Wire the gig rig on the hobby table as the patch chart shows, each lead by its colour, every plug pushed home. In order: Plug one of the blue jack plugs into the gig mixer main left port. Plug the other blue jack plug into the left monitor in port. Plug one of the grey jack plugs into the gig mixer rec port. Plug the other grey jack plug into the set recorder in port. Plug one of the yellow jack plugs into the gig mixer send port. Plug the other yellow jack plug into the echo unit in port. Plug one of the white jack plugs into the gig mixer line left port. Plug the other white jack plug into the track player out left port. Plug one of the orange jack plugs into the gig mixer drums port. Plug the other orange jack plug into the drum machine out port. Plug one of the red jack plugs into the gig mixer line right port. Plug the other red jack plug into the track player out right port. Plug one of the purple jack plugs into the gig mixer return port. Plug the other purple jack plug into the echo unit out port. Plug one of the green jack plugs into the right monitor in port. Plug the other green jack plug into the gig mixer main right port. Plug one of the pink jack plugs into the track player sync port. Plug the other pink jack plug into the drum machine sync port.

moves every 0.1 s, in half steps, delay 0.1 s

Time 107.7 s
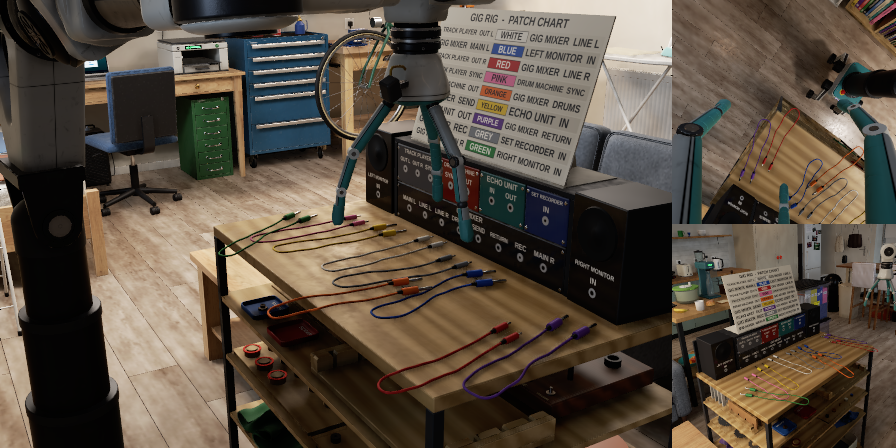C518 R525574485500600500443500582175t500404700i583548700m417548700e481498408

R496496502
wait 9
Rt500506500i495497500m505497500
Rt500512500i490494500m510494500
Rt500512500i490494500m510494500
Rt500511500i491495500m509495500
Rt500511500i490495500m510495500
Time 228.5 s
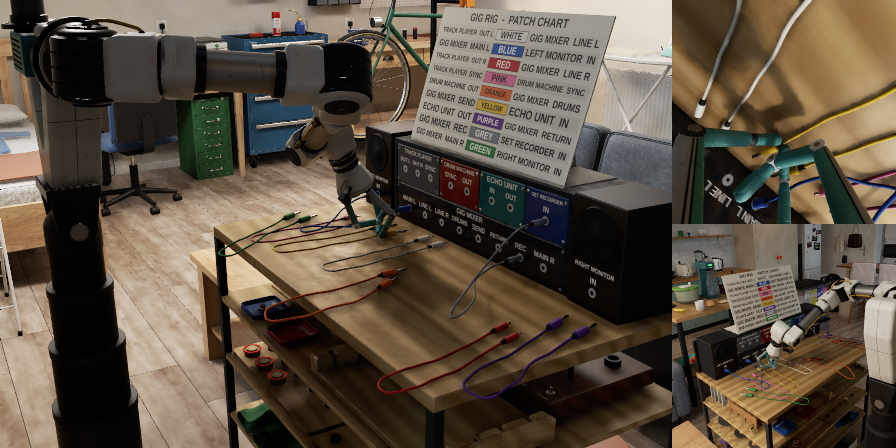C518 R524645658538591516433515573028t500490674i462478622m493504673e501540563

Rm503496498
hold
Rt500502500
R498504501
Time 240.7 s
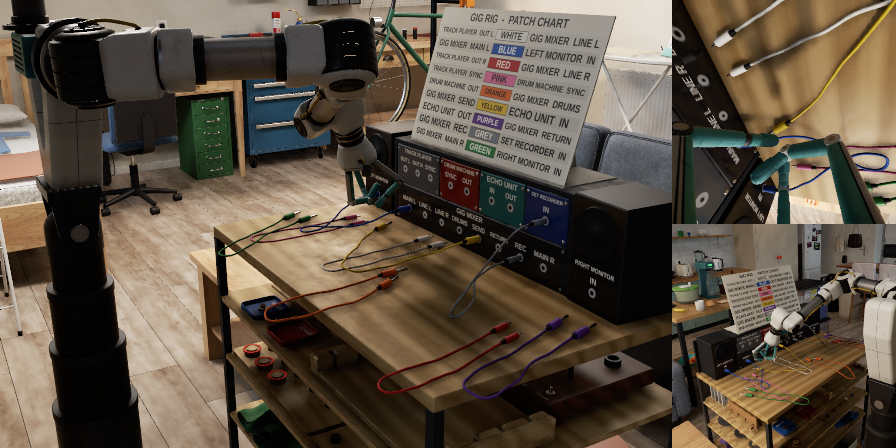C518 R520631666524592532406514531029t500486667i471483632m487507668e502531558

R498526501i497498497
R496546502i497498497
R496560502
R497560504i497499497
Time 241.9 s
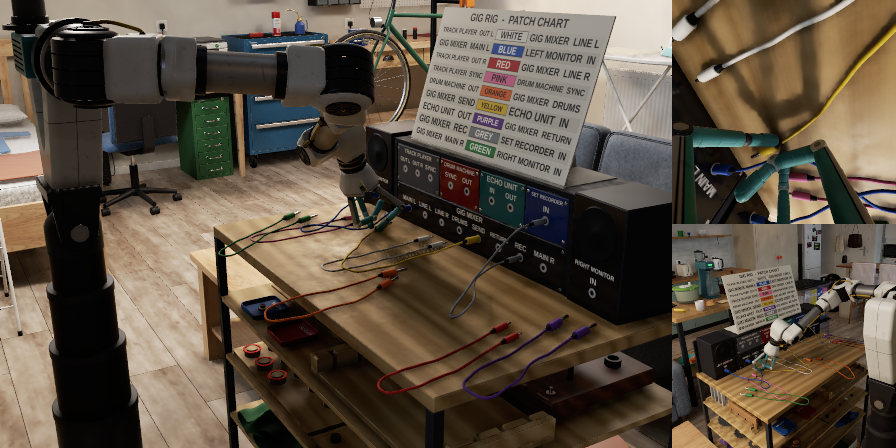C518 R520646668524592532406514531036t500486667i462479622m487507668e502541561

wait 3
Rt500502502m503499502
hold
Rt500502502
Rt500502502m503499502
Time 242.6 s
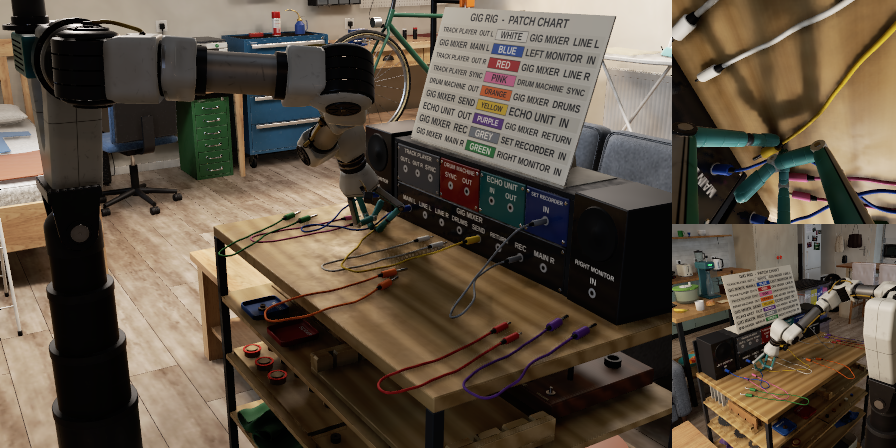C518 R520646668524592532406514531033t500487670i462479622m489506670e502541561

Rt500502502
Rt500502502m503498502
Rt500502502
Rt500502502m503497501
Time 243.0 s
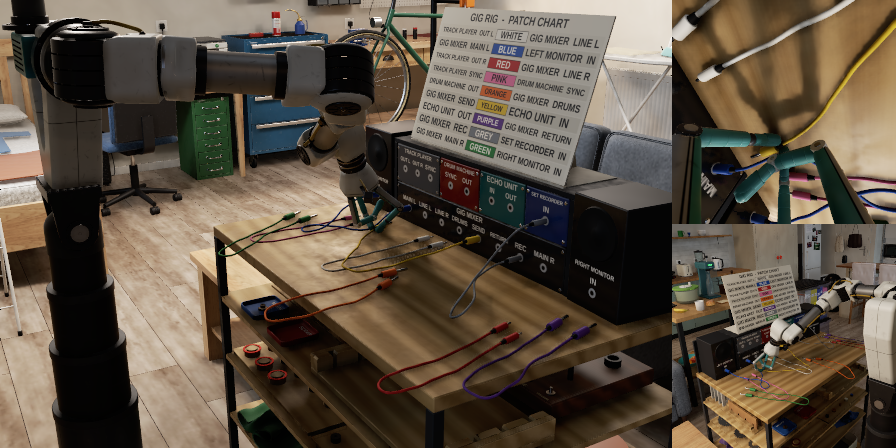C518 R520645668524591532406514531030t500489672i462479622m492505672e502540561

Rt500502502m503497500
Rt500502502
Rt500502502
Rt500502502
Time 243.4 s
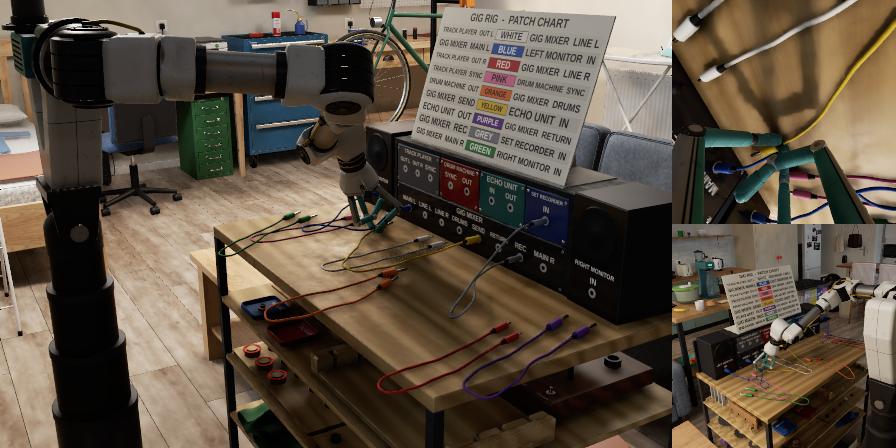C518 R521645667525591532406514531028t500490675i462479622m493505674e502540561

Rt500502502
Rm502497498
hold
hold
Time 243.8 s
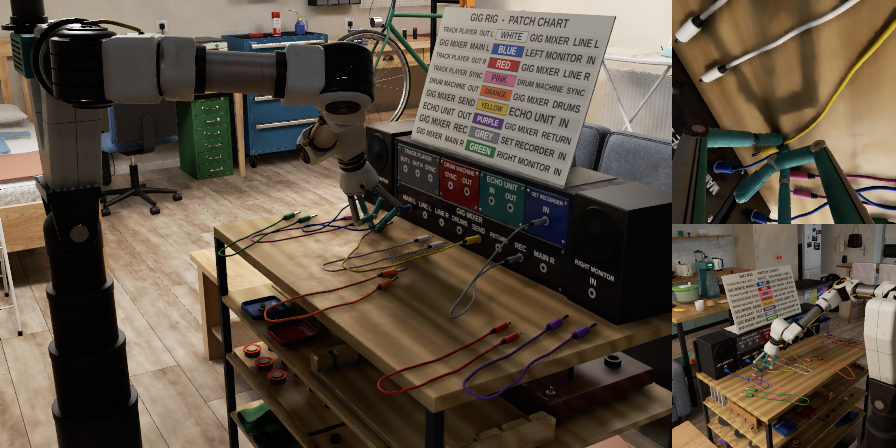C518 R521645667525591532406514531028t500491676i462479622m493505674e502540561

Rt500502500m503496498
R496504502
R496502502
R494498501
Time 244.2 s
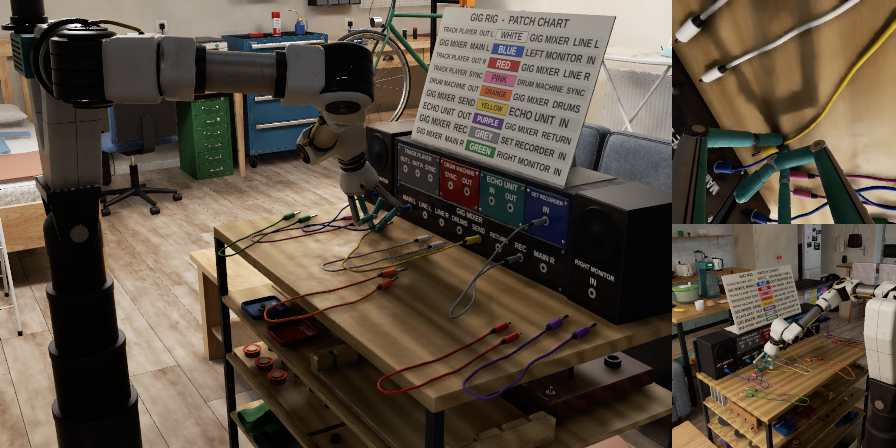C518 R521645667525591532406514531028t500491676i462479622m493505674e502540561

R492492497
R487488491m502497498
R477486478e503488480
R468486467
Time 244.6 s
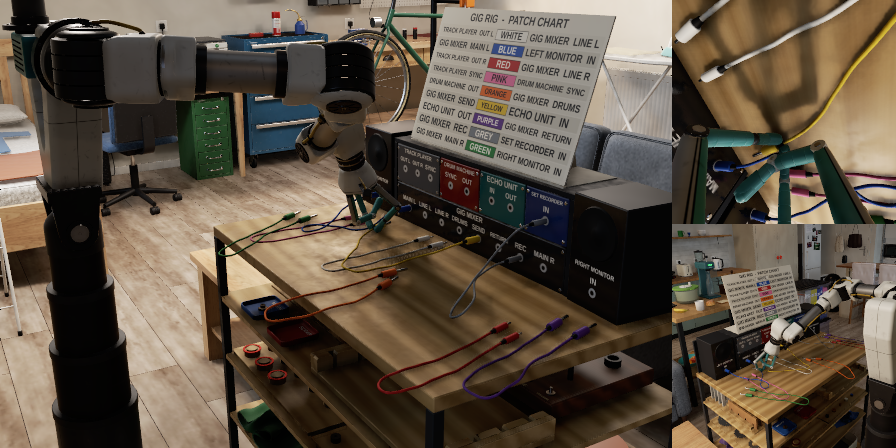C518 R519644666524592532406514531028t500491676i462479622m493505674e502539559

R464486460
R463486463
R473482473
R481482485
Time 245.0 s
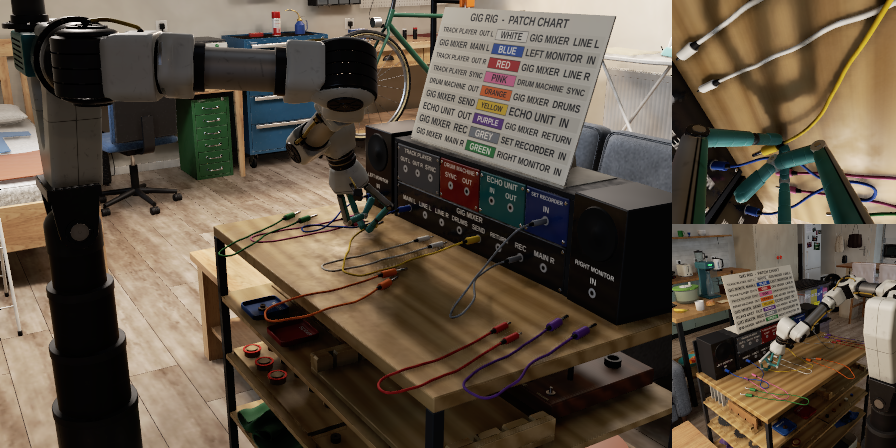C518 R514642660524591532406514531028t500491676i462479622m493505674e503538553

hold
R494492496
hold
hold
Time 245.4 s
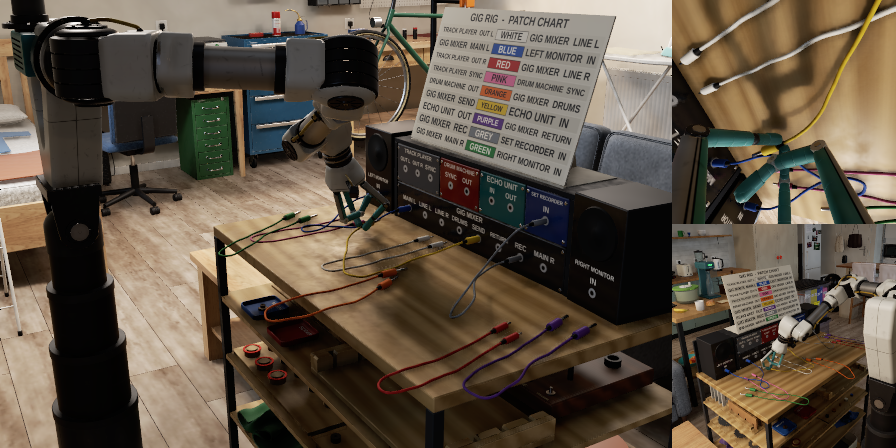C518 R513640659524591532406514531028t500491676i462479622m493505674e503537552

hold
R498488501
R501474497
R504448487500504500500
R510426475498508501500
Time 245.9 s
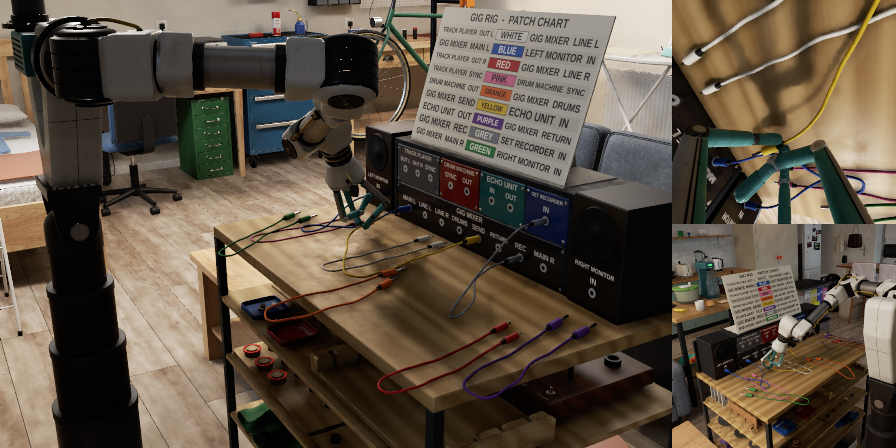C518 R513637658524591532406514532028t500491676i462479622m493505674e503535551

R515402463496512502500e501434462
R519392454496516502500
R529392443495518503500
R536406430496518505500
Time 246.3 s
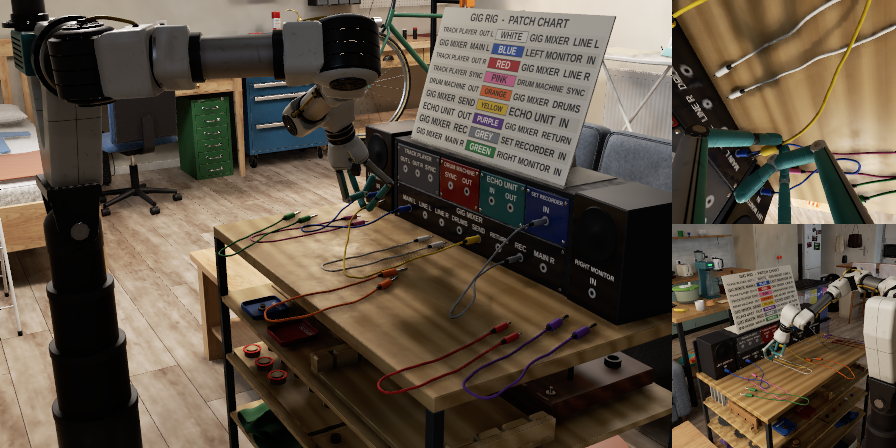C518 R516623653526592530408514538028t500491676i462479622m493505674e503524544

R552428417496518505500
R560448406496518505500e488470419
R570462399495518503500e485476418
R574472395495520503500e483484419
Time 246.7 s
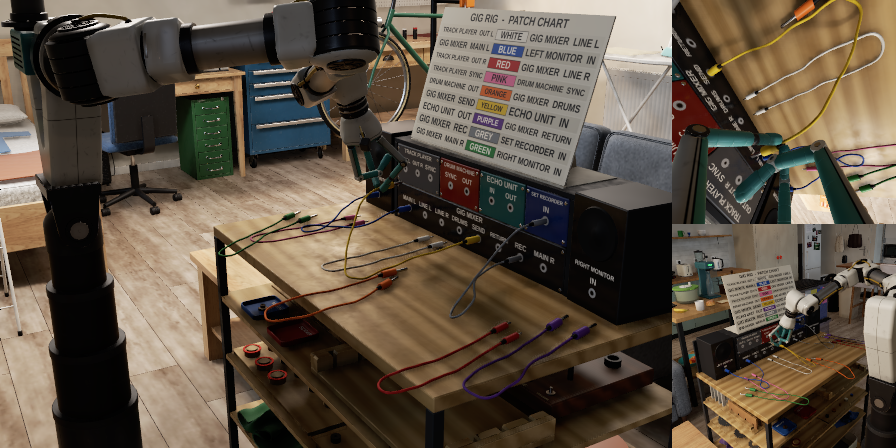C518 R527612637526593524413512548028t500491676i462479622m493505674e501518531

R573476393495520503500e481490420
R572484391495520503500e481498422
R567498389495518503500e480506425
R564510393496518502500e480512430
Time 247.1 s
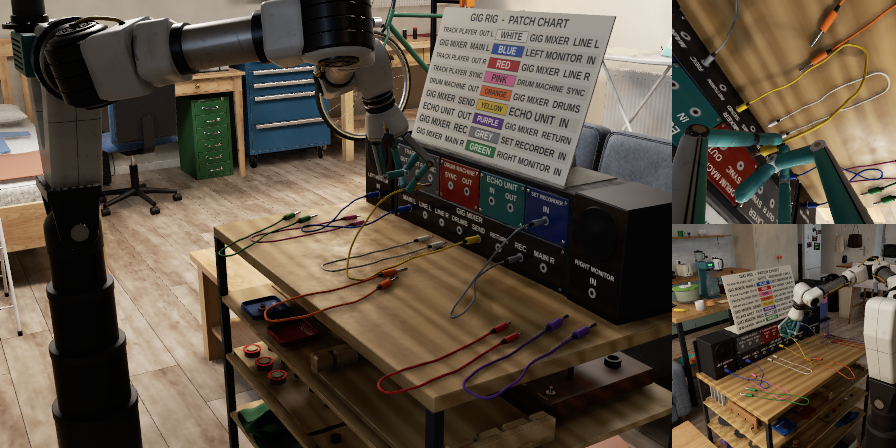C518 R539609619527594519418512556028t500491676i462479622m493505674e498517518

R558520412496516502500e484512447
R555520436496512502500
R553518471497508499500
R552512500497504499500
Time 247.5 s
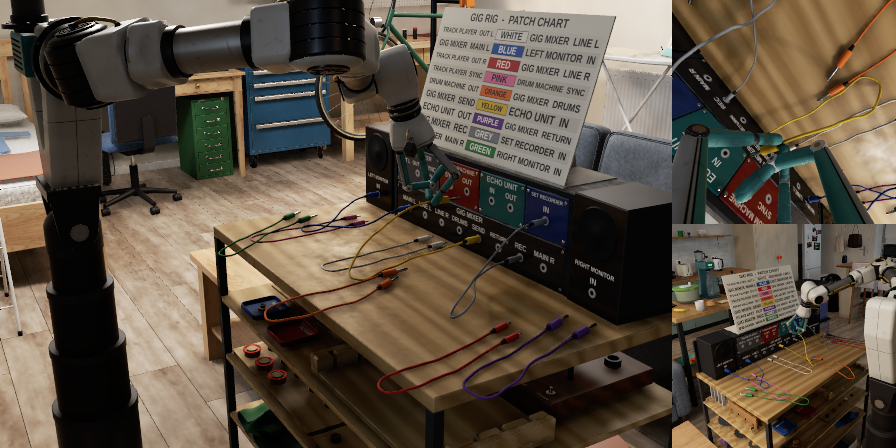C518 R549613606527595516423512562028t500491676i462479622m492505674e497519512

R549508517
R547504526
R536504522
R524502517
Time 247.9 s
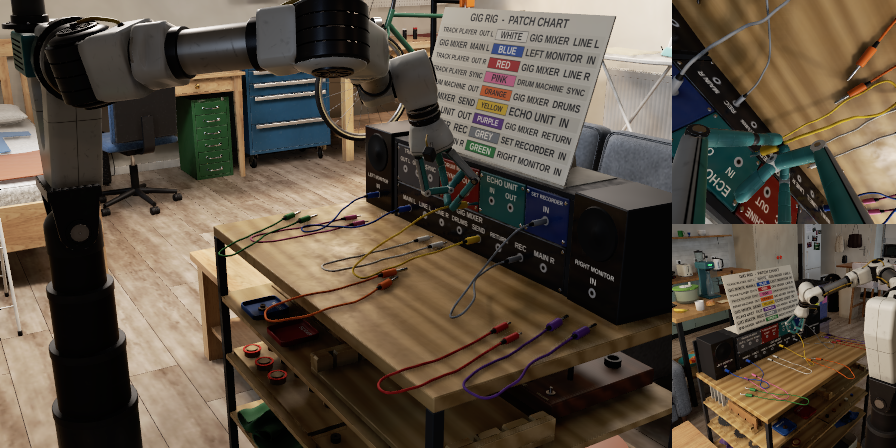C518 R557614609527595515423512563028t500491676i462479622m492505674e499520518

R513498509
hold
hold
R498498501
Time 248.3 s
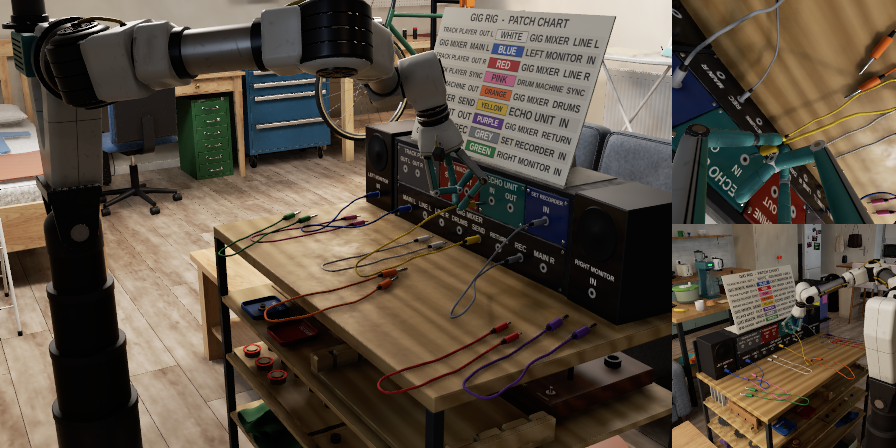C518 R559614610528595515423513563028t500491676i462479622m492505674e499520520

hold
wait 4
R501498502501498497500
R504498503502496495500
R508498503503494492500
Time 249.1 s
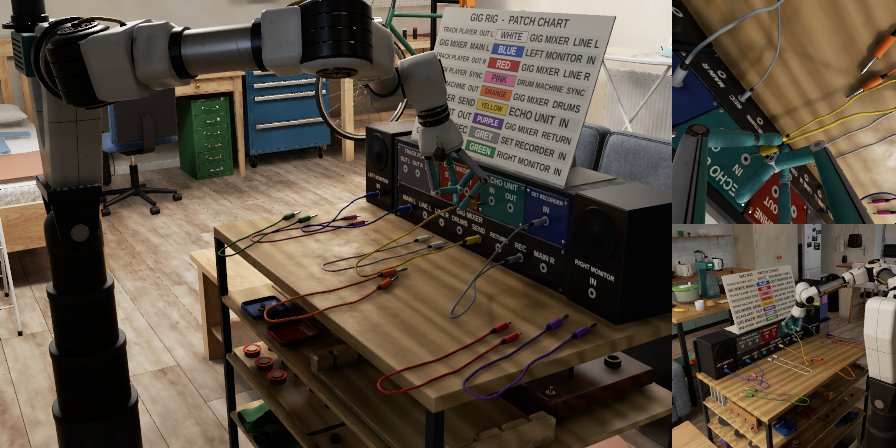C518 R560615610529595516423513562028t500491676i462479622m492505674e499521520

R509498504503492492500
R509498504
R510498506
R510496506e502498508
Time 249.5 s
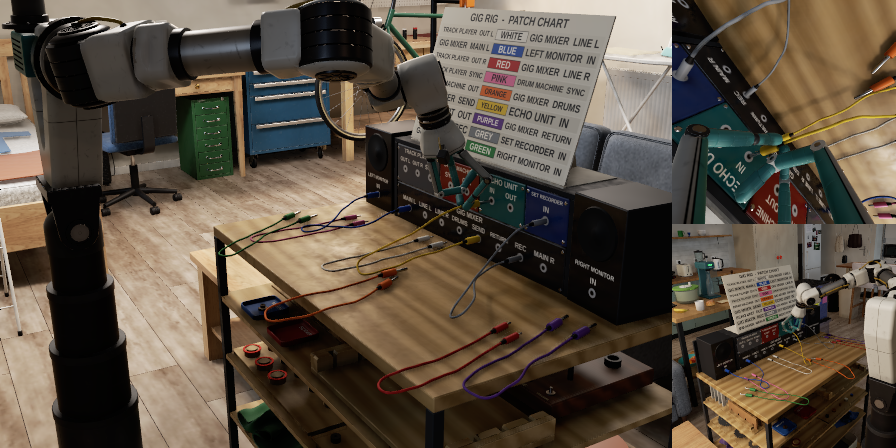C518 R562615611531593518421515559028t500491676i462479622m492505674e499521519

R508496507e503498510
R505496506e502498508
R505496504e502498508
Re502498508
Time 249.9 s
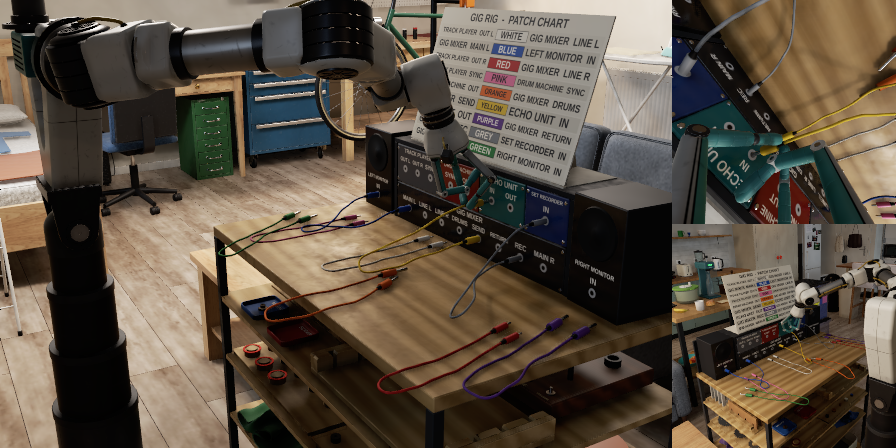C518 R564615612531593518421515559028t500491676i462479622m492505674e499521521

hold
hold
hold
hold
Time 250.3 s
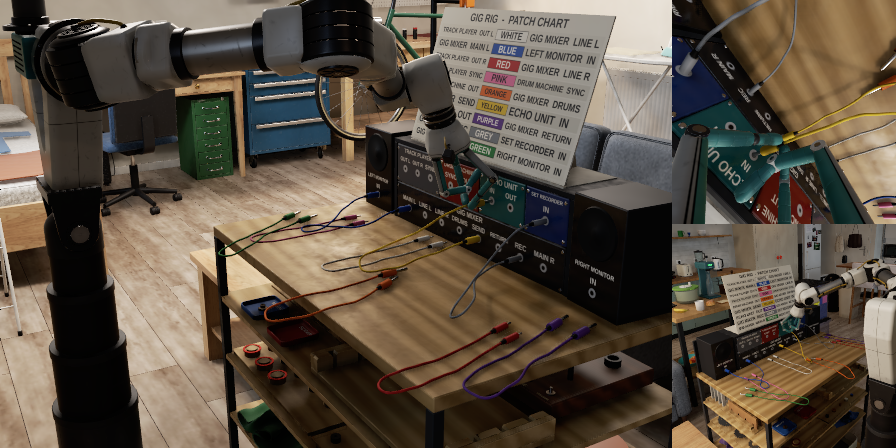C518 R564615612531593518421515559028t500491676i462479622m492505674e499520521

hold
R500498504
R503498505
R506498508
R509496509
R512496510
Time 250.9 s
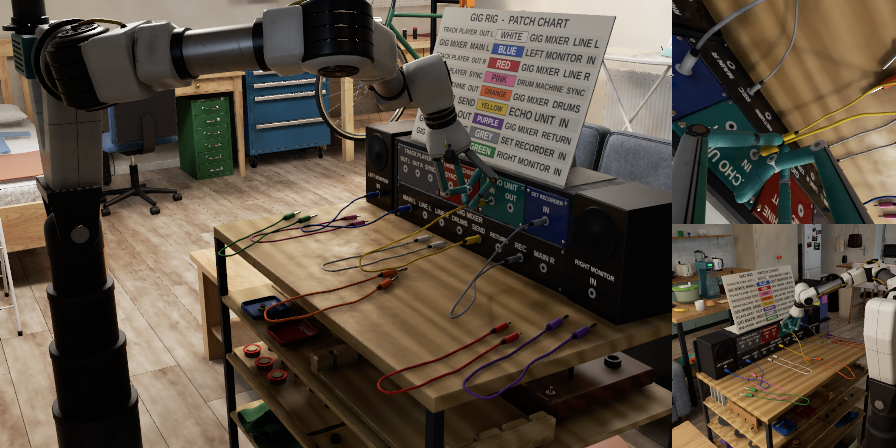C518 R565615613531593518421515559028t500492676i462479622m493506674e500520522

R514496511
R515496512
R513498512
R514496511
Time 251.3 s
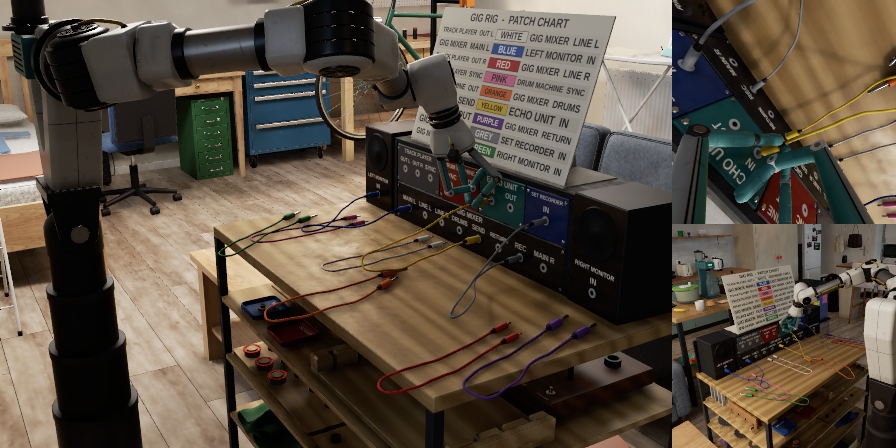C518 R566615614531593517421515560027t500492675i462479622m494506673e500521524

R518496513t500500501
R519496515m500495499
R517494516
R514496515
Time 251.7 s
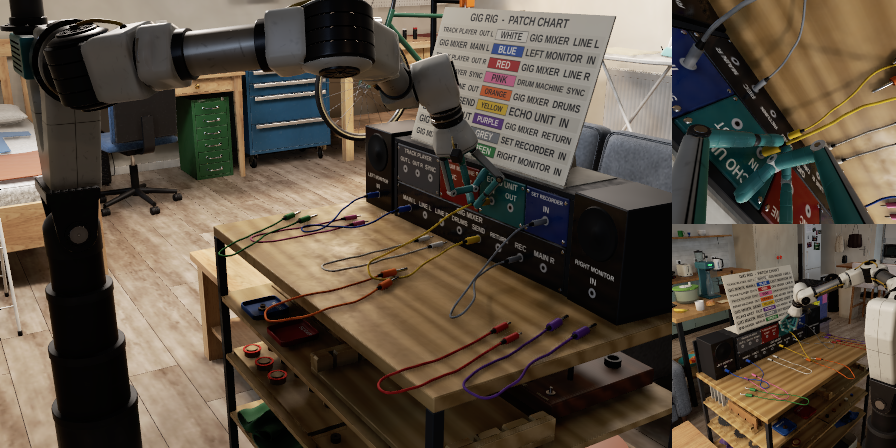C518 R569615614531593518421515560027t500493676i462479622m494507673e501521526

R510496511
R507496510
hold
R502496508
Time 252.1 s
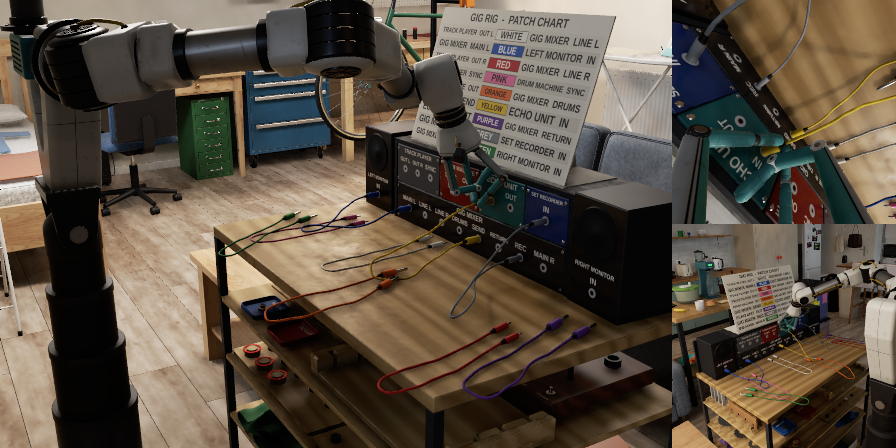C518 R569615615531593518421515560027t500493675i462479622m494507673e501521527

R498496505
R495496503
R491496500
R491496500
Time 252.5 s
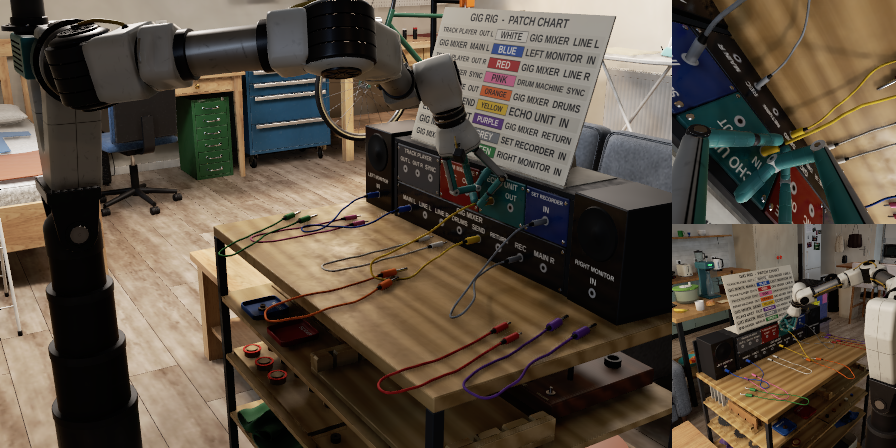C518 R569615615532593518421515559028t500491677i462479622m493505674e501521526

hold
Rt500502499m502497498
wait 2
Rt500501500
hold
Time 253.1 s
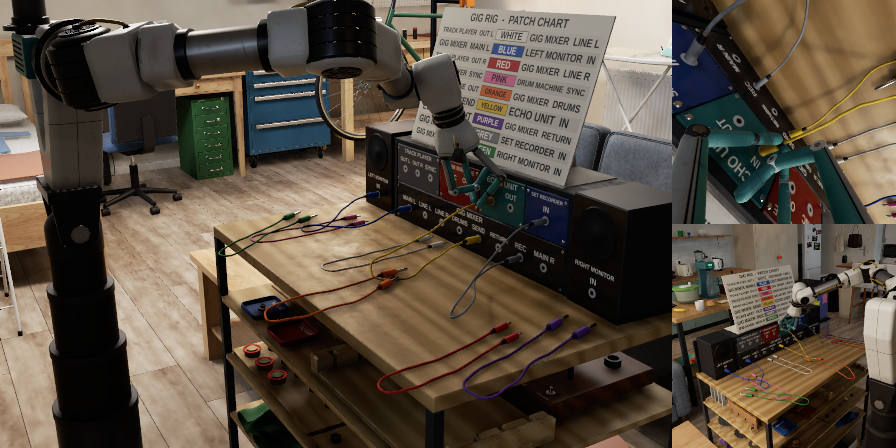C518 R568615615531593518421515559029t500490678i462479622m492505673e501521526

R494496501
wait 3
Rt500501500m501499499
Rt500501500m500501500
R496496500t500499500i501500501m499501500
R493494499t500498499i502501501m498501500
R490490498t500497499m497501500
R487484496t500497499i504503504
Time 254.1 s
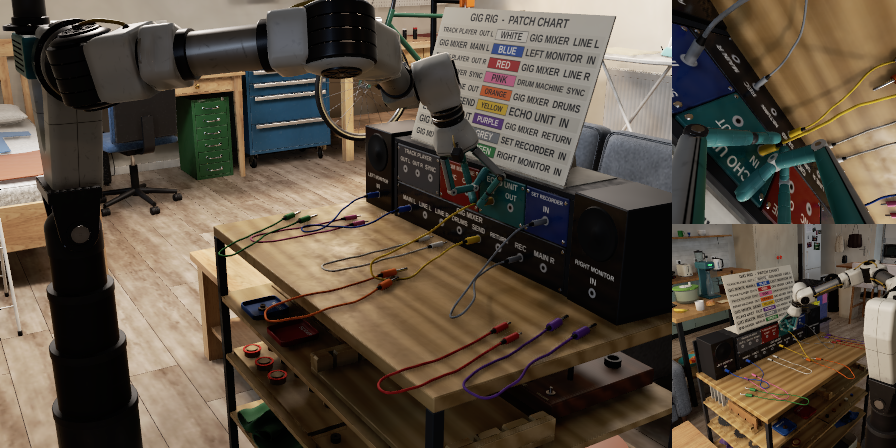C518 R568614615531593518421515559031t500487677i464479623m490506674e500521525

R476474488t500497496i519511525m496502497
R462466483t500496493i533519533m494503495
R443462480t500498493i529517528m497502495
R423464485t500500495i527516519m500500497e485480458
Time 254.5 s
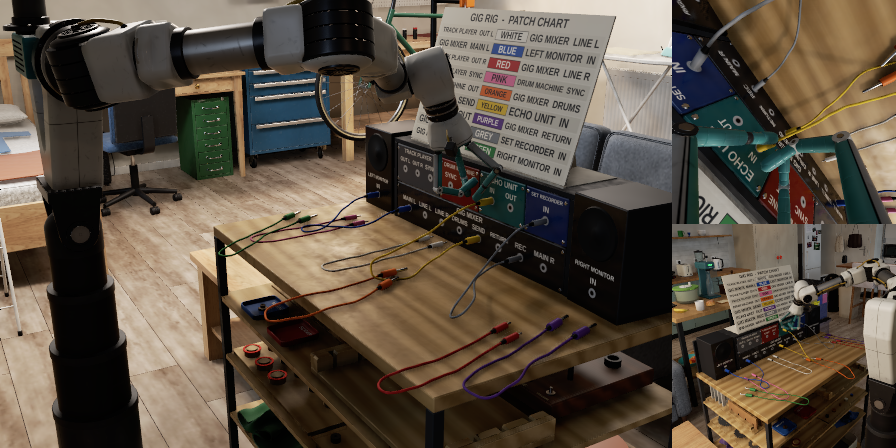C518 R561609612532593518421515559013t500484669i496498657m486508668e499519520

R402478498t500502498i518510511
R387492517499500503500i513507507
R384508541i506503503
R390514565500500504500
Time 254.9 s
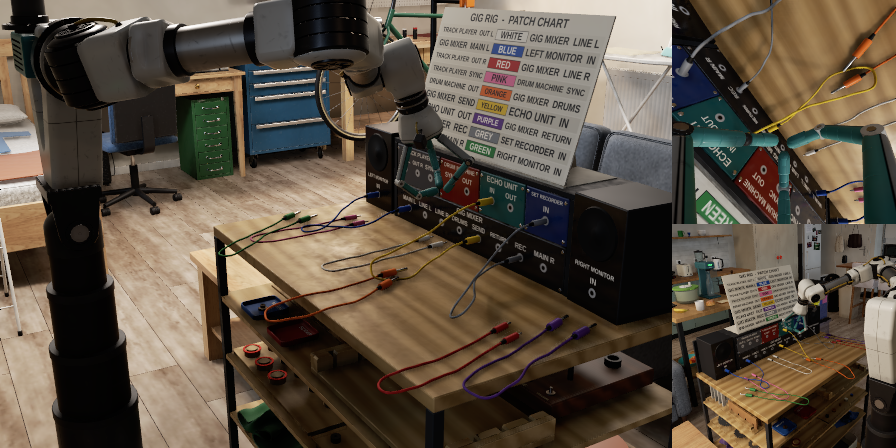C518 R544608615531593518421515560016t500485668i511507667m487508668e498517516

R410518593500498504500e519502569
R433520611i501500501e523504598
R462522623500498504500e522504614
R484522623
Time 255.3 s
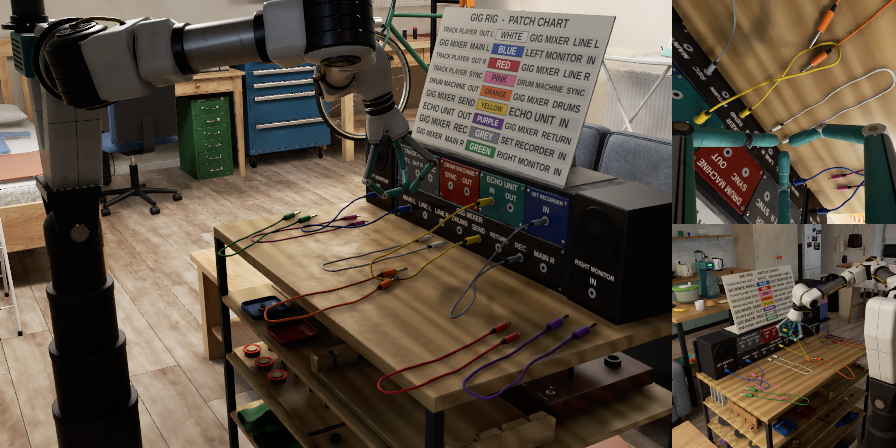C518 R535611630529594518420514559016t500485668i512507668m487508668e501517530

R498518602
R505512576
R504506543500500500500
R501502520
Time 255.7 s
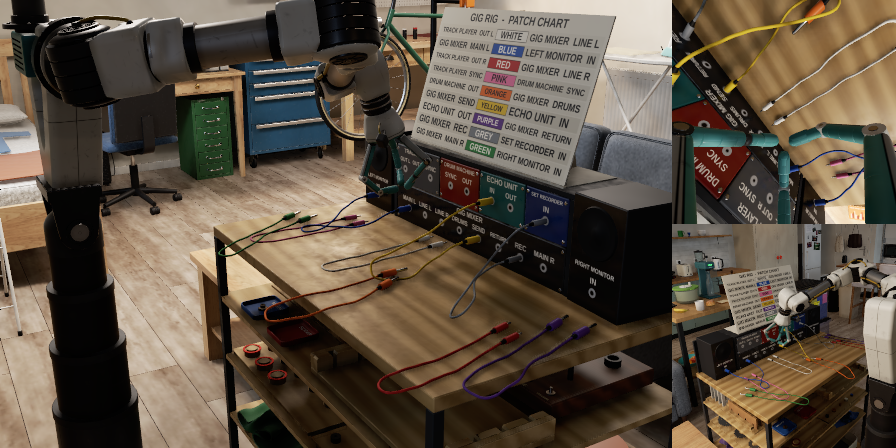C518 R535614644528594517420513559016t500485668i512507668m487508668e502519544

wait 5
R498498501
hold
hold
Ri493497504
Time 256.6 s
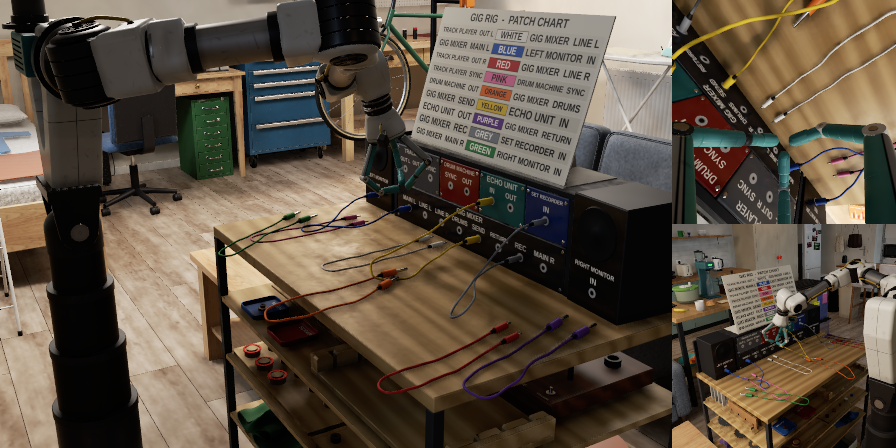C518 R535615645528594518420513559016t500485668i512507668m487508668e502519545

Ri488493493
Ri488493492
Ri488493491
Ri489494491
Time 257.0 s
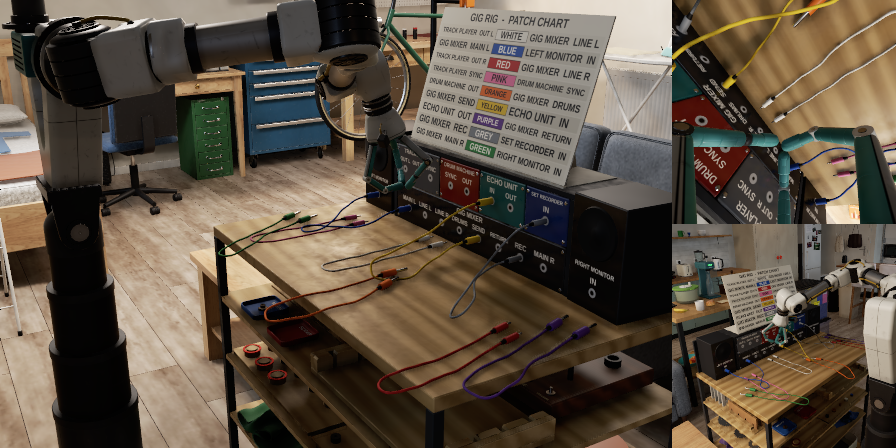C518 R535615645528594518420513559008t500485668i499499661m487508668e502519545

Ri489494490
Ri490494490
Ri491495489
Ri491495489
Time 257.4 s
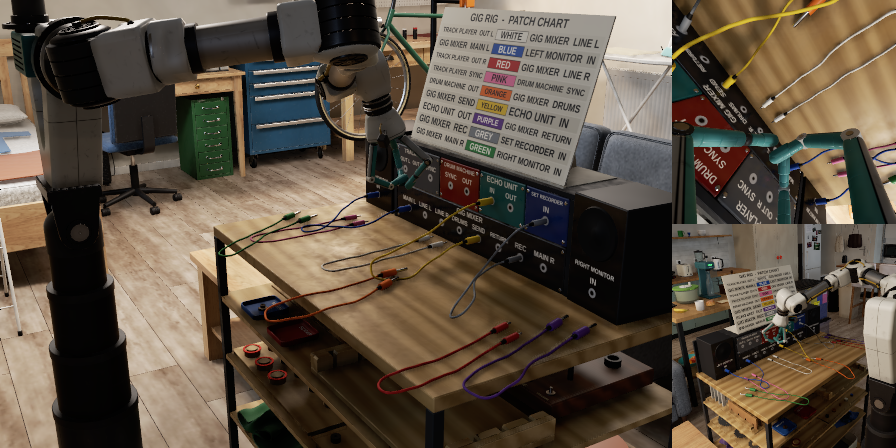C518 R535615645528594518420513559019t500485668i485491648m487508668e502519545

Ri492495489
Ri493496491
Ri493496493
Ri493496494
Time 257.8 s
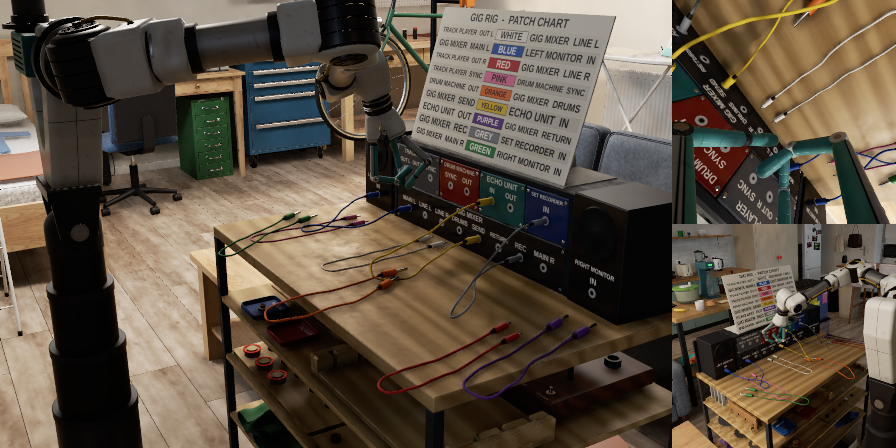C518 R535615645528594518420513559026t500485668i475486636m487508668e502519545

Ri493496494
R499506503i497498497
R502524504i497498497
R507550505i497498497
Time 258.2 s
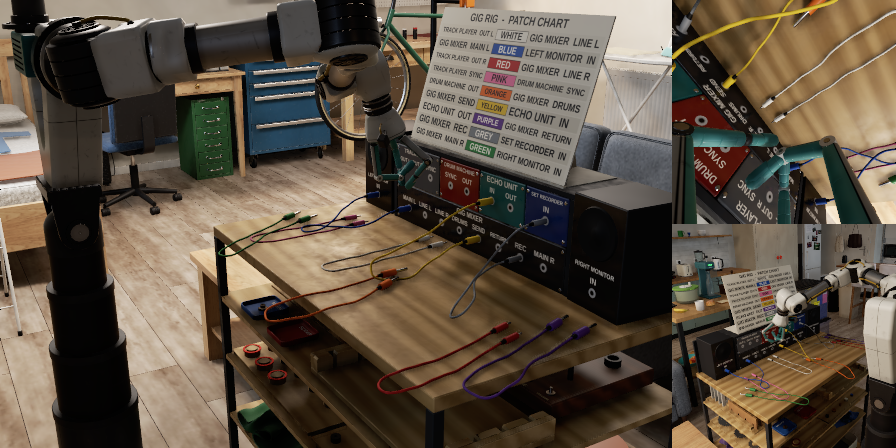C518 R536616645528594518420513559031t500485668i469482631m487508668e502520545

R511574508
R514592511i497498497e503552523
R515600512i497499497e502556530
R517598511i497499497
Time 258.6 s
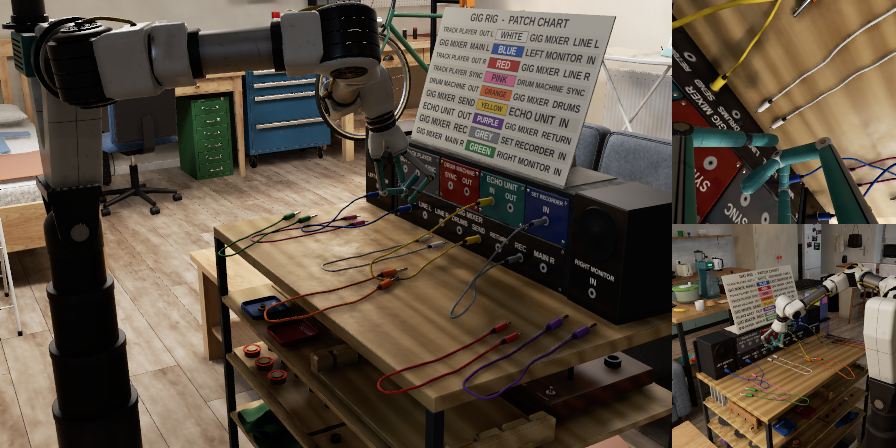C518 R538630646527595517420512559034t500485668i465480626m487508668e503527549

R514590511i497499496
R511572508i498498497
R507554505i499499498
R505536504
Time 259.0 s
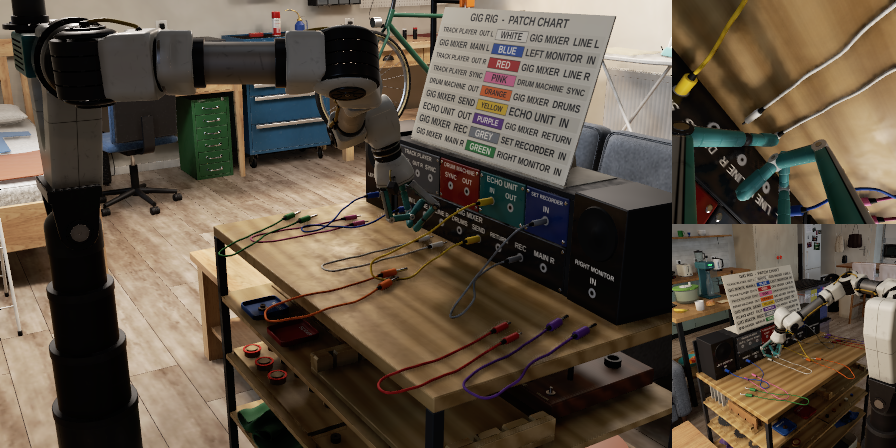C518 R540642648527595517420512559036t500485668i462478623m487508668e503535553

R502524504
R502512504
R501506502
hold
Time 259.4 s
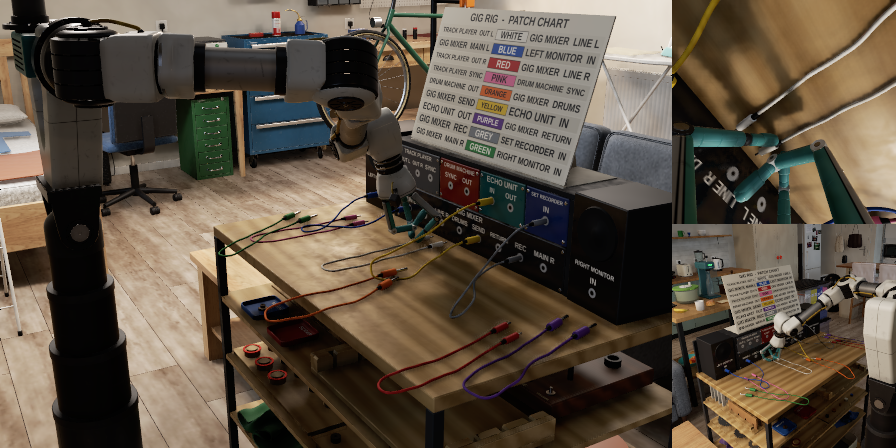C518 R541646648528595517420513559036t500485668i462478623m487508668e503538554

hold
hold
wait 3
Rt500502502m503498502
hold
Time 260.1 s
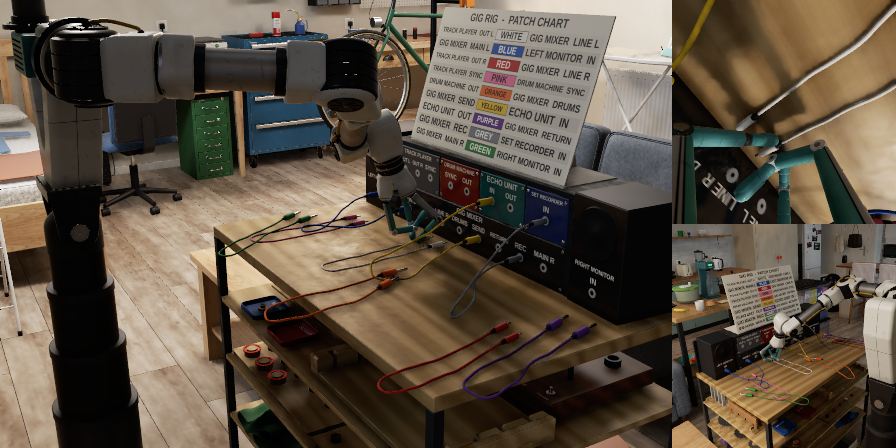C518 R541646648528594518420513559035t500486669i462478623m487507668e503538554

Rt500502502
Rt500502502m503498502
Rt500502502
Rt500502502m503498501
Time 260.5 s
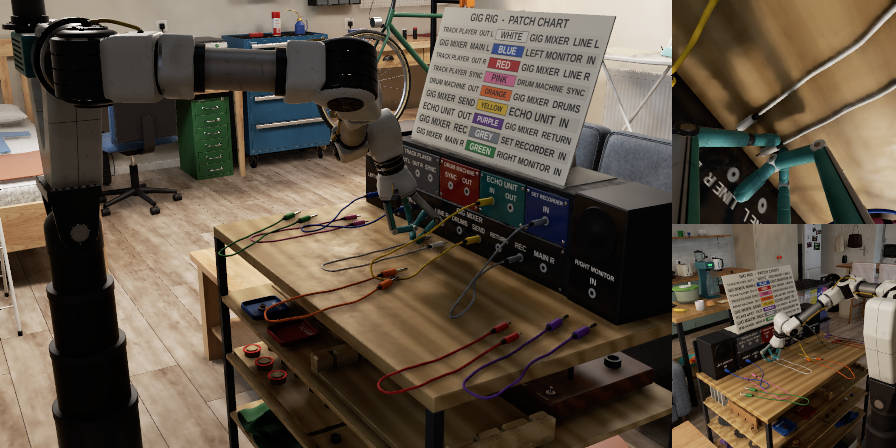C518 R542646648528594518420513559030t500489671i462478623m491505671e503538554

Rt500502502m504498500
Rt500502502m504498500
Rt500502502m504498499
Rt500502502m504497498
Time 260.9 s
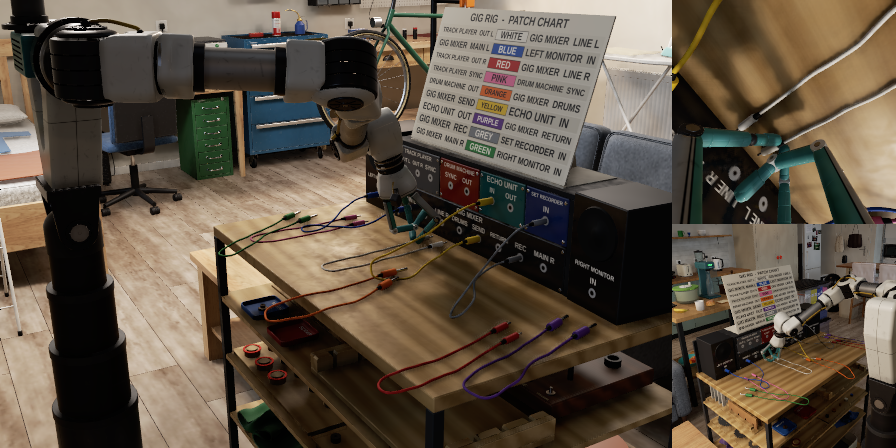C518 R542645648528594518420513559028t500490673i462478623m494505672e503537554

Rt500502502
hold
Rt500502501
hold
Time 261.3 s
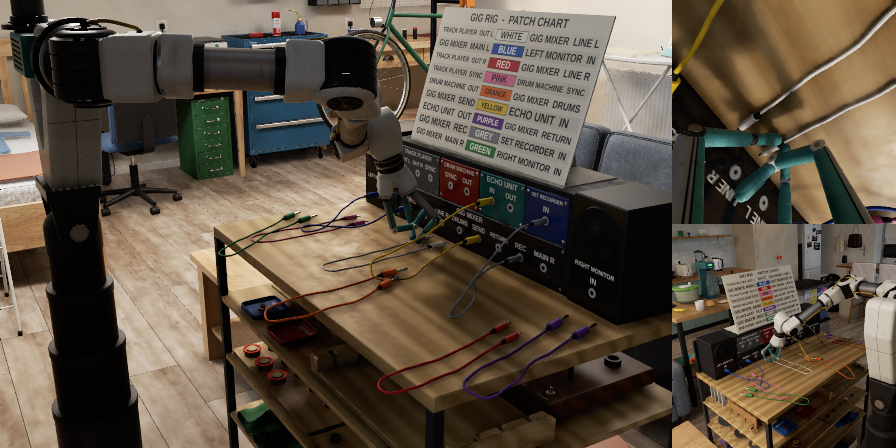C518 R542645648528594518420513559028t500490674i462478623m495505672e503537554

Rm502496498
hold
Rt500502500
hold
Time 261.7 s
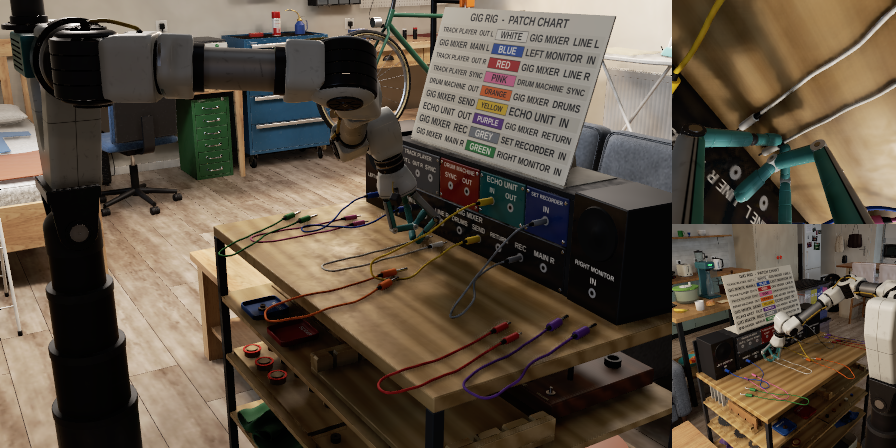C518 R542645648528594518420513559028t500490674i462478623m495505672e503537554

R495504503
R495502503
R494496501
R491490500
